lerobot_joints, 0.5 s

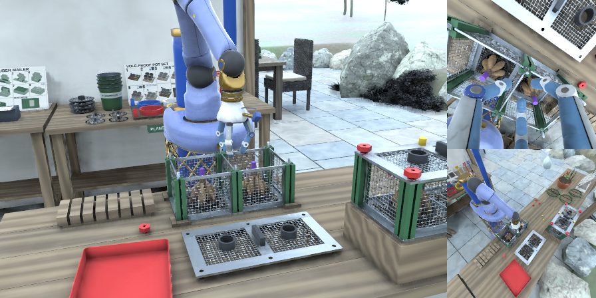R joints 32 28 38 114 -23 47 110, 468 -2 196, -1 0 -100, 0 -100 0, 38, tips 0 -27 147, 24 13 146, -23 13 147. Torso joints 582. Base. Camera 1535 -316 584, -91 24 -33, 27 96 -3
{"j1.pos": 31.8, "j2.pos": 27.5, "j3.pos": 38.3, "j4.pos": 114.2, "j5.pos": -23.0, "j6.pos": 46.7, "j7.pos": 109.5, "grip.pos": 27, "thumb_x.pos": 0.0, "thumb_y.pos": -27.1, "thumb_z.pos": 146.8, "index_x.pos": 23.6, "index_y.pos": 13.3, "index_z.pos": 146.4, "middle_x.pos": -23.0, "middle_y.pos": 13.1, "middle_z.pos": 147.0, "t1.pos": 582.5, "forward.pos": 0.0, "left.pos": 0.0, "turn_left.pos": 0.0}

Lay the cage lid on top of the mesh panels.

{"j1.pos": 22.0, "j2.pos": 46.0, "j3.pos": 33.4, "j4.pos": 88.4, "j5.pos": -29.7, "j6.pos": 55.0, "j7.pos": 110.7, "grip.pos": 27, "thumb_x.pos": 0.0, "thumb_y.pos": -27.2, "thumb_z.pos": 146.8, "index_x.pos": 23.8, "index_y.pos": 13.3, "index_z.pos": 146.4, "middle_x.pos": -23.1, "middle_y.pos": 13.1, "middle_z.pos": 147.0, "t1.pos": 582.1, "forward.pos": 0.0, "left.pos": 0.0, "turn_left.pos": 0.0}
